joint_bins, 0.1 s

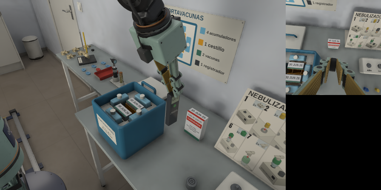R joints 47 29 105 29 33 -67, 655 -537 358, 39 -2 -92, -5 -100 0, 20. Torso joints 165. Camera 251 -875 712, 50 63 -59, 77 -63 -2

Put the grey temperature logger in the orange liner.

125 125 133 124 122 146 22 128
